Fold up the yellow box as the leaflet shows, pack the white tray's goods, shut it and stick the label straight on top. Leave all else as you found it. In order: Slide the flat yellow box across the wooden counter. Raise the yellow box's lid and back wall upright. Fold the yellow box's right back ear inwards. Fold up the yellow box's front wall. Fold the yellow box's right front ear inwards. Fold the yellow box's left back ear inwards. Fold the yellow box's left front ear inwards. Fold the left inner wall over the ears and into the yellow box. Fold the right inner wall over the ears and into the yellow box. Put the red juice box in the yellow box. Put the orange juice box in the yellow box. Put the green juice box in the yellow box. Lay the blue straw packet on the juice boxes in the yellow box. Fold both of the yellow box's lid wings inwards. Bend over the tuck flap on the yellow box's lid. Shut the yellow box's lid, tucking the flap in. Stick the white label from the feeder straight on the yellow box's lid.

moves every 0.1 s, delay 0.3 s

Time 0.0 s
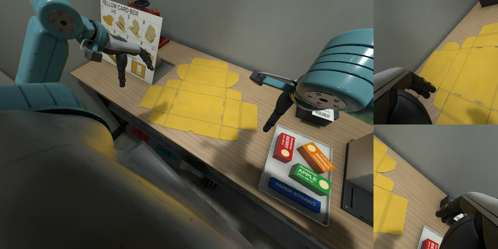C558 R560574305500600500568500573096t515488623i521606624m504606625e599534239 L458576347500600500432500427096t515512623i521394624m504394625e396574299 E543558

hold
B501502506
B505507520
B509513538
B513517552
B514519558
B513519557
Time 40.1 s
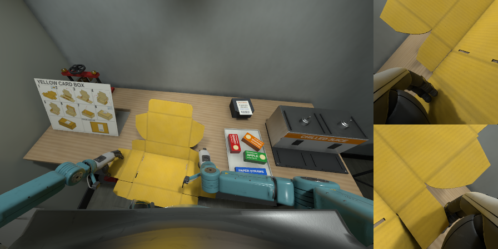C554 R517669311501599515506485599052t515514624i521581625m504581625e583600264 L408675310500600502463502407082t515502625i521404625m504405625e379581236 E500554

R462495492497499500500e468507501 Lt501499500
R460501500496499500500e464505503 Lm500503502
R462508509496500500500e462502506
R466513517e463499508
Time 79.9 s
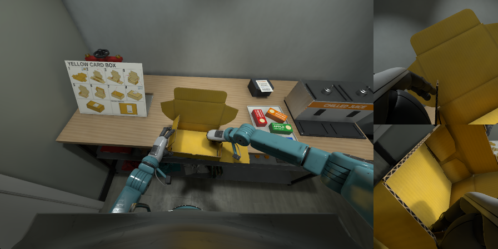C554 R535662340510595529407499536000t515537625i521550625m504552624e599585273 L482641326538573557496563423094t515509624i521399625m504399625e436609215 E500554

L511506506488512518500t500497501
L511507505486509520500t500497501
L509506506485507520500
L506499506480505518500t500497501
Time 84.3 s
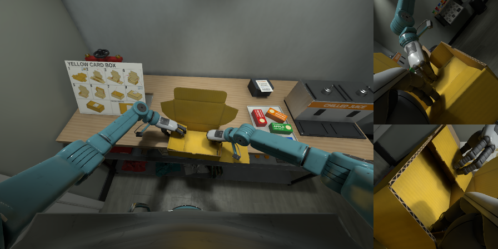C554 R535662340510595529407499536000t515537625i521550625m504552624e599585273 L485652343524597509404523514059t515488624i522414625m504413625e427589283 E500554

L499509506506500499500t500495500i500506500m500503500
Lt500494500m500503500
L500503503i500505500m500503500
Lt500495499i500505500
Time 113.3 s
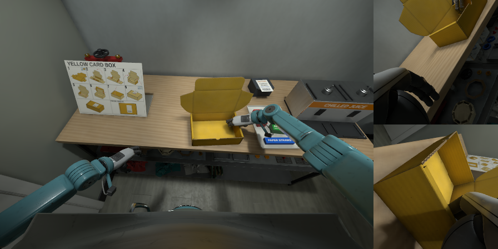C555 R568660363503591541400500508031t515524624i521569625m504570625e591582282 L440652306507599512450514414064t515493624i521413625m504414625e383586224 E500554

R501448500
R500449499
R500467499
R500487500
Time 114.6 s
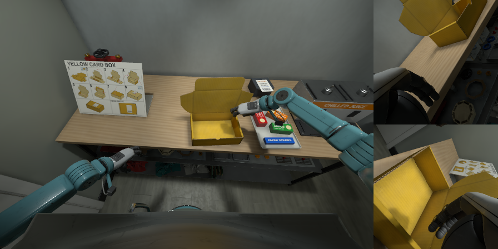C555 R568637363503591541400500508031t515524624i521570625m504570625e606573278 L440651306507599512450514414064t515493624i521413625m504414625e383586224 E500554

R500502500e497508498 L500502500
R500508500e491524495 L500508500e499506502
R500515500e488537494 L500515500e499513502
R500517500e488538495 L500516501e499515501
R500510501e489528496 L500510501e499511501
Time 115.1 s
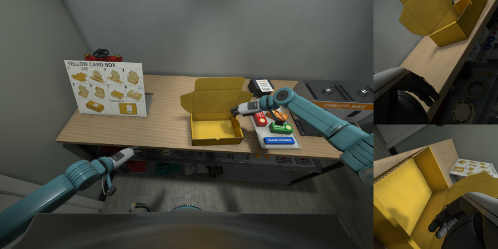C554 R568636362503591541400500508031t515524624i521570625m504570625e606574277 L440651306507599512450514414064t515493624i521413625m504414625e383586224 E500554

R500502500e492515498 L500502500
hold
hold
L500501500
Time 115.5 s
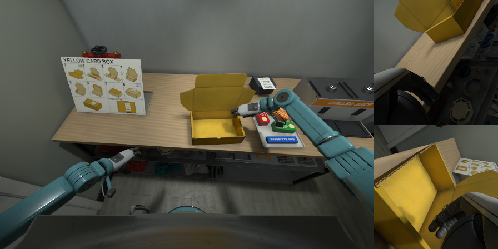C555 R568637361503591541400500508031t515524624i521570625m504570625e601582273 L440652304507599512450514414064t515493624i521413625m504414625e383585223 E500554

hold
R501495493t501494500i500506500m500506500
R502486479t501488500i500512500m500511500
R501483465t500485500i500515500m500514500
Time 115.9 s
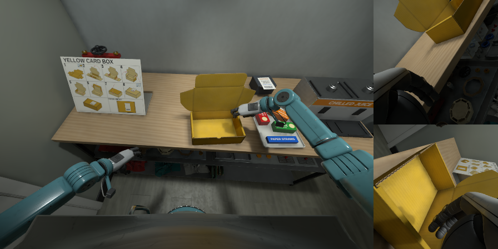C555 R567636361503591541400500508031t515524624i521570625m504570625e600583273 L440651304507599512450514414064t515493624i521413625m504414625e383585223 E500554

R501489455499500500500m500510500
R500496450
R500497449499500501500
R500497449498499501500
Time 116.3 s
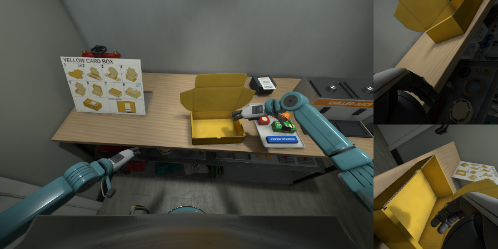C554 R568631350504591541400500508056t515512624i521583625m504582625e607583266 L440651304507599512450514414064t515493624i521413625m504414625e383585223 E500554

R500496449
R500496449498500500500
R500497449498500500500
R500498461
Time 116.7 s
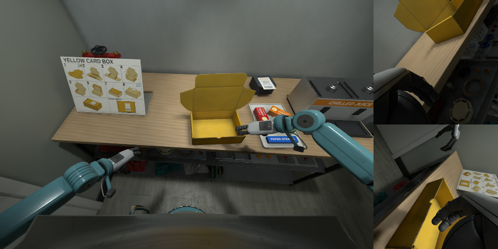C554 R568630328503592539400500508062t515508624i521586625m504585625e618580248 L440651304507599512450514414064t515493624i521413625m504414625e383585223 E500554

R500499481
hold
hold
R500500500
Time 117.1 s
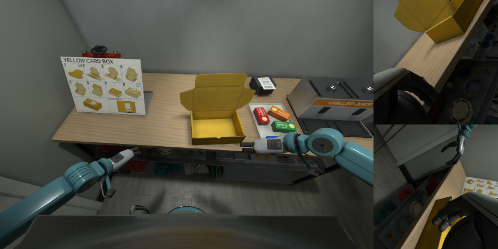C554 R568628310503592538400500508062t515508624i521586625m504585625e627569235 L440651304507599512450514414064t515493624i521413625m504414625e383585224 E500554

B501497501
B502486504
B505472509
B508459514
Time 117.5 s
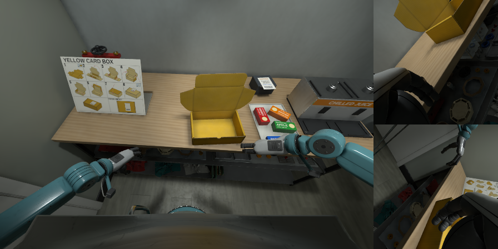C554 R568628310503593538400500508062t515508624i521586625m504585625e628568234 L440651304507599512450514414064t515493624i521413625m504414625e383585223 E500554

B510449517
B511444518
B511443518
B511446518
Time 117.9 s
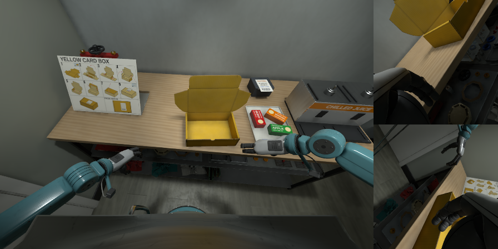C554 R568628310503593538400501508062t515508624i521586625m504585625e625568233 L440651304507599512450514414064t515493624i521413625m504414625e380585224 E500554

B509453516
B507463512
B504477508
B502491503
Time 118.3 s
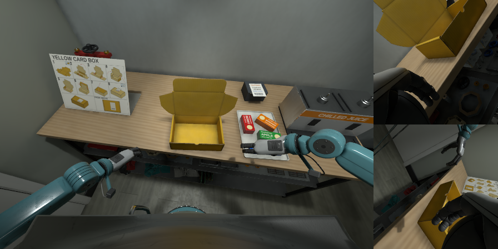C555 R568628310503593538400500508062t515508624i521586625m504585625e625568233 L440651304507599512450514414064t515493624i521413625m504414625e380585224 E500554

R497499500500500500500
hold
hold
hold
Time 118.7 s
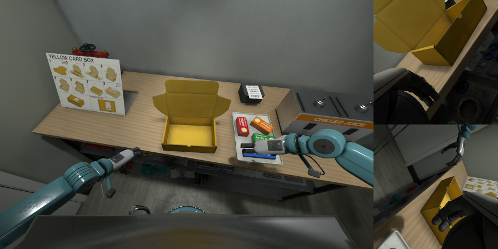C555 R568628310503593538400500508062t515508624i521586625m504585625e628568234 L440651304507599512450514414064t515493624i521413625m504414625e383585223 E500554

hold
R500500500
hold
hold
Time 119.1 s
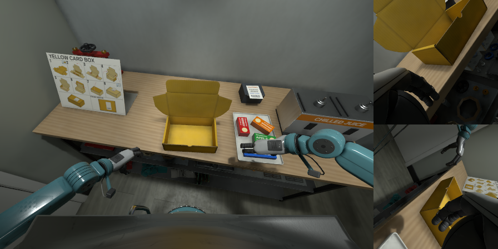C555 R568628310503593538400500508062t515508624i521586625m504585625e628568234 L440651304507599512450514414064t515493624i521413625m504414625e383585223 E500554

R503501520
R506502540499500500500
R507502549
R508501548499500500500
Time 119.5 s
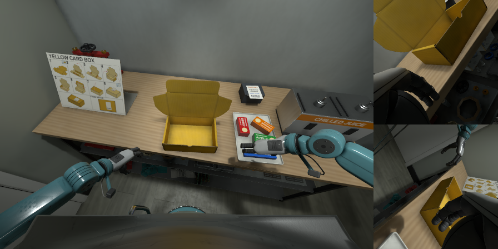C554 R568628310503593537400500508062t515508624i521586625m504585625e628568234 L440651304507599512450514414064t515493624i521413625m504414625e383585223 E500554

R508501547499500500500
R508502547499500500500
R508502548
R508504547499500499500
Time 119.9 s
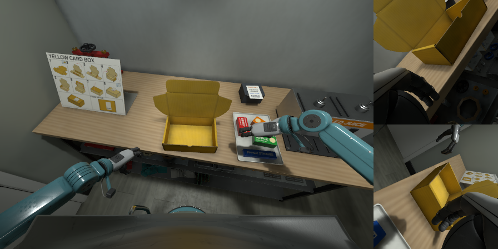C555 R571629331502593536400500507062t515508624i521586625m504585625e620577247 L440651304507599512450514414064t515493624i521413625m504414625e383585223 E500554

R506513539
R505522529
R504518515
R502507505
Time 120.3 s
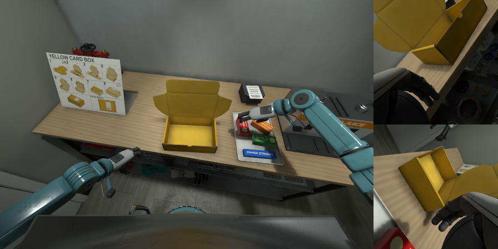C555 R575631351502594534400500507062t515508624i521586625m504585625e610581264 L440651304507599512450514414064t515493624i521413625m504414625e383585223 E500554

hold
R500500500500500500500
hold
hold
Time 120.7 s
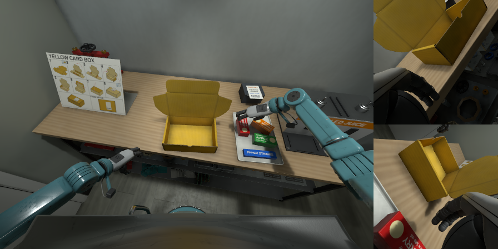C555 R576636356503594534400500507062t515508624i521586625m504585625e603581272 L440651304507599512450514414064t515493624i521413625m504414625e383585223 E500554

R500515499
R501530499
R501537500
R501534500
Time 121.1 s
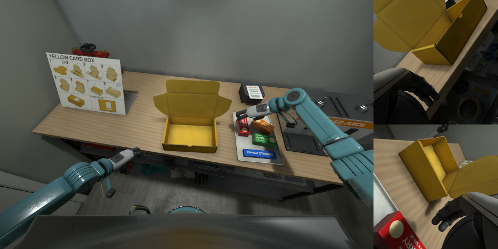C555 R576637356502594534400500507062t515508624i521586625m504585625e603581272 L440651304507599512450514414064t515493624i521413625m504414625e383585223 E500554

R500521500
R500507500
hold
hold
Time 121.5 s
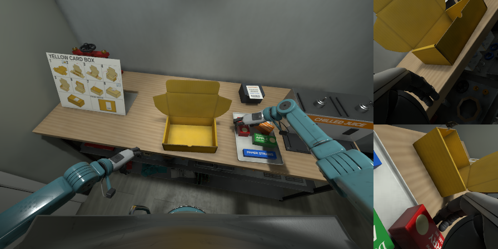C555 R576651356502594534400500507062t515508624i521586625m504585625e597585274 L440651304507599512450514414064t515493624i521413625m504414625e383585223 E500554

Rt500507500i500494500m500495500
hold
Ri500495500m500495500
Rt500504500i500495500m500495500
Rt500504500i500495500m500495500
Ri500495500m500495500
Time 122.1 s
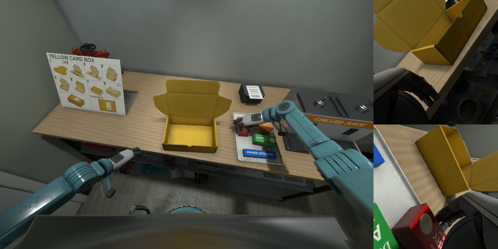C555 R576652356502594534400500507054t515513624i521581625m504582625e597585274 L440651304507599512450514414064t515493624i521413625m504414625e383585223 E500554

Rt500501500i500499500m500500499
Rt501506500i500498500m500499500
Rt501510499i500495499m500498499
Rt501510499
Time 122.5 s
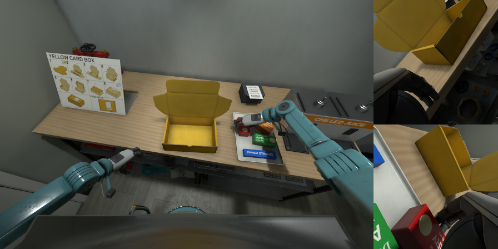C555 R576652356502594534400500507047t515515624i521577625m504577626e597585274 L440651304507599512450514414064t515493624i521413625m504414625e383585223 E500554

Rt501511499i500493499m500495499
hold
Ri499493499
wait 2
R500479500
R499457499
R494449494
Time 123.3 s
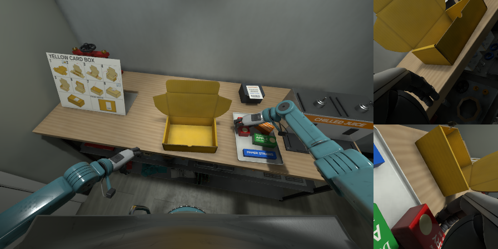C555 R576652356503594534400500507045t515517624i521577625m504577625e597585274 L440651304507599512450514414064t515493624i521413625m504414625e383585223 E500554

R487455487
R476470478t499510498
R466485470
R461493465
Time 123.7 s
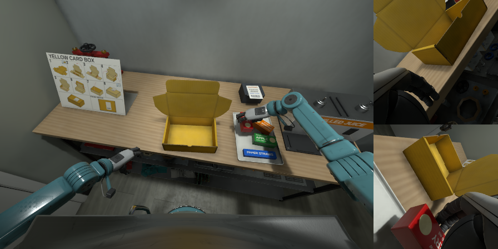C555 R575638355503594534400500507045t516517624i521577625m504577625e603583271 L440651304507599512450514414064t515493624i521413625m504414625e383585223 E500554

R460494466
R456496474
R452498484
R448499495
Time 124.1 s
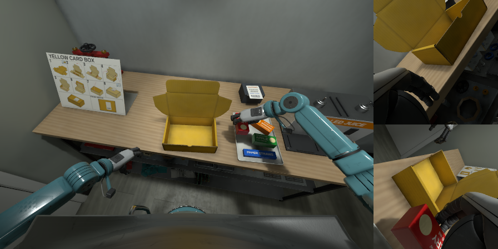C555 R562630344503594534400501507045t515517624i521577625m504577625e609583262 L440651304507599512450514414064t515493624i521413625m504414625e383585223 E500554

R447500503
R448501507
R448501507
R448501506
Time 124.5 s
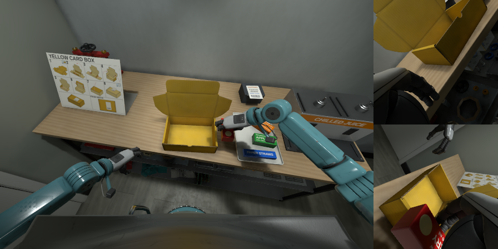C555 R542629336503594534400500507045t515517624i521577625m504577625e604588262 L440651304507599512450514414064t515493624i521413625m504414625e383585223 E500554

R448501506
R448501506
R449502506
R452509506
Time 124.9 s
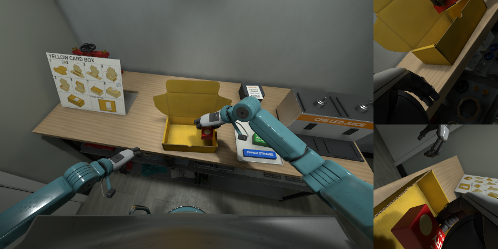C555 R520629339503594534400500507045t515517624i521577625m504577625e589593271 L440651304507599512450514414064t515493624i521413625m504414625e383585223 E500554

R458519505
R474534503
R491544501
R500537499
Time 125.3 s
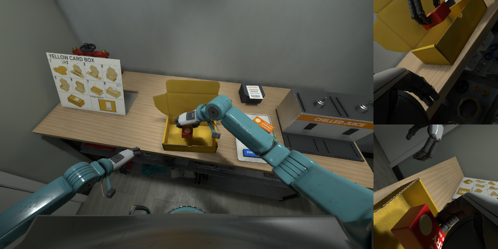C555 R498632342503594534400500507045t515517624i521577625m504577625e572594277 L440651304507599512450514414064t515493624i521413625m504414625e383585223 E500554

R502523499
R500514500
R500513499
R500508499
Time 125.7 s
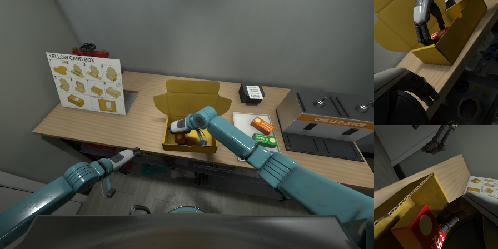C555 R492647342503594534400500507045t515517624i521577625m504577625e564596276 L440651304507599512450514414064t515493624i521413625m504414625e383585223 E500554

hold
hold
R501500501t499507499i500495500m500497500
Rt500503500i500498500m500499500
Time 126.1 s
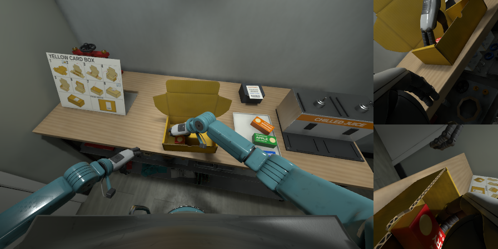C555 R492652342502594534400500507045t515517624i521577625m504577625e563596275 L440651304507599512450514414064t515493624i521413625m504414625e383585223 E500554

Rt500499500i500501500m500501500
Rt500499500i500501500m500501500
Rt500498500i500502500m500502500
Rt500498500i500502500m500502500
Rt500495500i500504500m500504500
Rt501496500
hold
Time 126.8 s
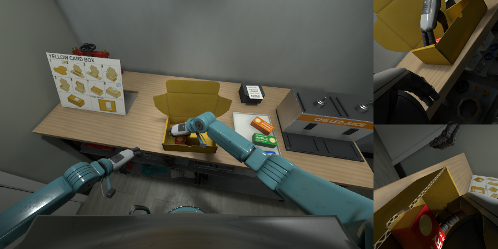C555 R492652343502594534400500507049t514515624i521579625m504579625e563596275 L440651304507599512450514414064t515493624i521413625m504414625e383585223 E500554

hold
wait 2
R500478500t500497500i500503500m501503500
R501456500
R509449499500505500500i500503500
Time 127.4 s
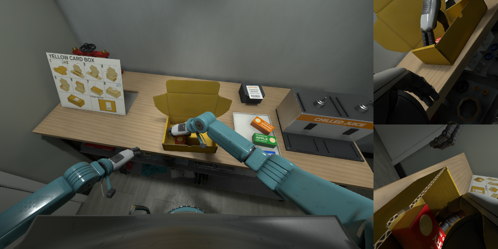C555 R492652343502594534400500507057t515511624i521582625m504583625e563596275 L440651304507599512450514414064t515493624i521413625m504414625e383585223 E500554

R519457497500512500500m500501500
R533473496500521500500
R545488495500529500500
R552497494500533500500
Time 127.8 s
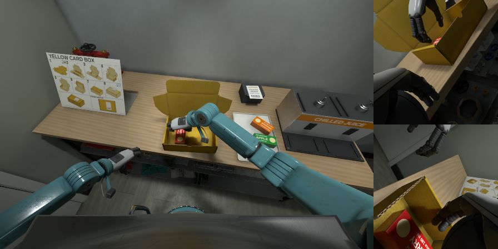C555 R493638342503594534400500510062t515508624i521585625m504585625e567595277 L440651304507599512450514414064t515493624i521413625m504414625e383585223 E500554

R552498494500533500500
R552498494500533500500
R552498495500533500500
R552498495499533499500
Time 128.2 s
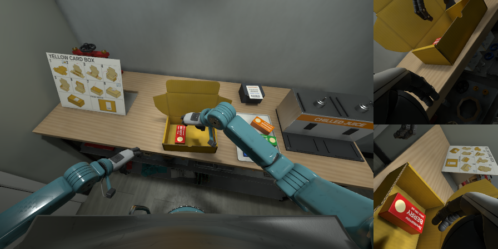C555 R511630340516594531411500546063t515508624i521586625m504585625e576599268 L440651304507599512450514414064t515493624i521413625m504414625e383585223 E500554

R552498495499533499500
R553499498500533499500
R553500501500532499500
R551500509500531500500
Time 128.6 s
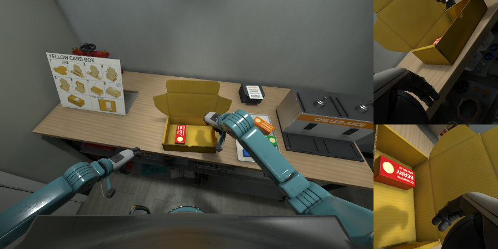C554 R534629337528594520443500582063t515508624i521586625m504585625e581603257 L440651304507599512450514414064t515493624i521413625m504414625e383585223 E500554

R550502517500531500500
R549502522499530499500
R549503524499529499500
R549503524500529500500
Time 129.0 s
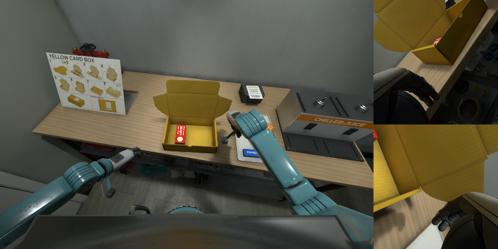C554 R557628337533594505487499599063t515508624i521586625m504585625e582604253 L440651304507599512450514414064t515493624i521413625m504414625e383585223 E500554

R550503524500529500500
R549502524500529499500
R547504524500528499500
R541514520500523500500
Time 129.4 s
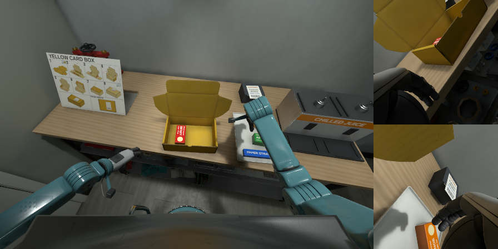C555 R578629346532594490530500595063t515508624i521586625m504585625e579602262 L440651304507599512450514414064t515493624i521413625m504414625e383585223 E500554

R532523516500518500500
R518518509500510500500
hold
hold
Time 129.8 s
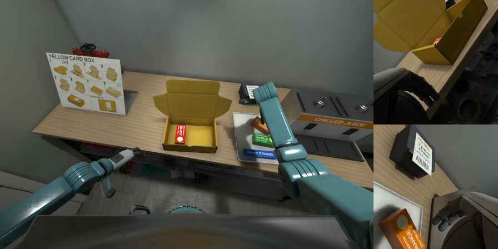C555 R598632355526594477565500576063t515508624i521586625m504585625e577594275 L440651304507599512450514414064t515493624i521413625m504414625e383585223 E500554

hold
R500516501
R500531501
R499537500
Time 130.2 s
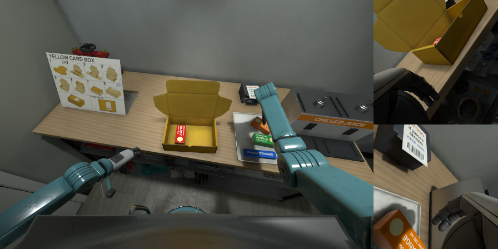C554 R602636357523594475572500569063t515508624i521586625m504585625e576591279 L440651304507599512450514414064t515493624i521413625m504414625e383585223 E500554

R498534501
R498521501
R500507500
hold
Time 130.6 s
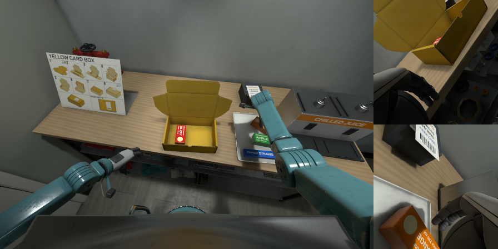C555 R602647357524594475572501569063t515508624i521586625m504585625e574591279 L440651304507599512450514414064t515493624i521413625m504414625e383585223 E500554

hold
Rt500504500i500497500m500497500
Rt500506500i500495500m500495500
Ri500495500m500495500
